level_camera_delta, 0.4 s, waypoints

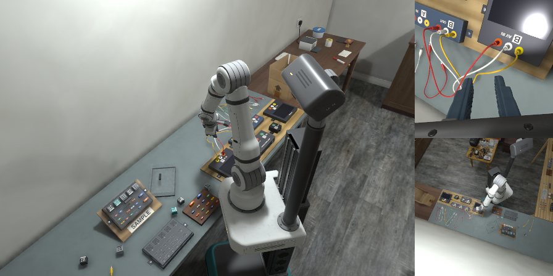R 5 1036 1153, 18 92 36, -24 40 -89, 27. Base. Camera 1279, -3 68 73, 100 4 0

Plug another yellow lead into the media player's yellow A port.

R364479448485492465500 B500500500
